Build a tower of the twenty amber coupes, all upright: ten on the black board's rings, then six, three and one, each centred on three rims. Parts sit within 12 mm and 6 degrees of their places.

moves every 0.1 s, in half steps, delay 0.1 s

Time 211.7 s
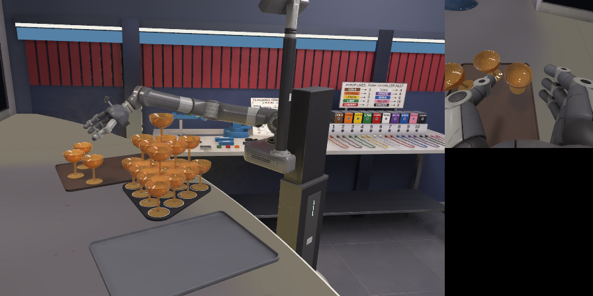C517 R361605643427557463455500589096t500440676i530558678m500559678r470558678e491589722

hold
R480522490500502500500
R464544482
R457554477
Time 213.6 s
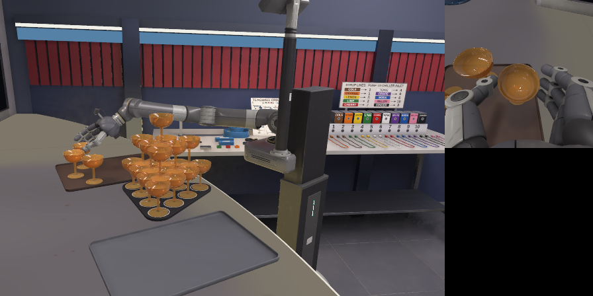C517 R350618638426557464456500590085t500446676i530552678m500554678r470552678e486595711

Rt500502500i500497500m500498500r500497500
Rt500501500m500498500
Rt500504500i500499500m500495500r500499500
Rt500508499i500498500m500493499r500498500
Ri500497500r500497500
Rt500508499i500496500m500491499r500496500
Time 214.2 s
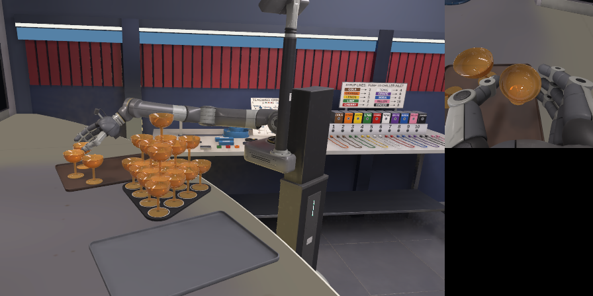C517 R350618638426557464456500590077t500453676i530546678m500553678r470545678e486595711

Rt500505500i500498500m500492500
Rt500503500m500493500r500499500
Rt500502500i500501500m500494500r500501500
Rt500502500
R501496502t500501500i500502500r500502500
R501490502498500501500m500495500
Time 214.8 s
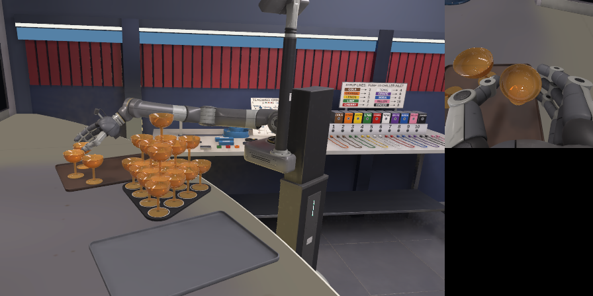C517 R350618638426557464456500590078t500452676i530545678m500553678r470544678e486595711

R507476500
R517462499
R530448497500498500500t500501500r500501500
R545438493499494498500i500501500e511474527
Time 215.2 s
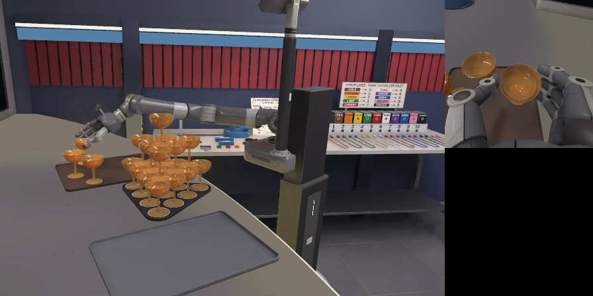C517 R354610638426557463455500590078t500451676i530546678m500553678r470545678e487591714

R559432488500490500500e517478535
R568432481500484500500e517476535
R573432474502480499500t500503500i500499500m500494500e515470529
R577432469500480497500t500504500r500499500e514470525
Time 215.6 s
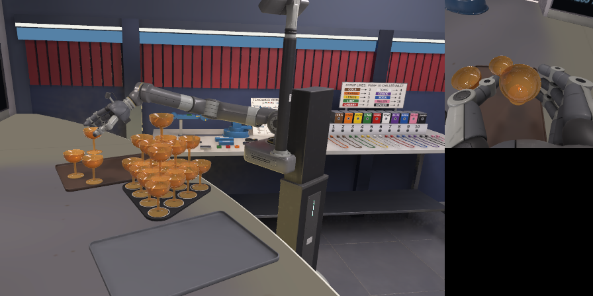C517 R368595634430557456446500584078t500451676i530546678m500552678r470545678e491586722

R578438463499478498500t500505499e514478522
R577440462500476500500e513478517
R575442460500476497500t500504500e511482512
R577440456499474498500t500502500m500495499e502484503
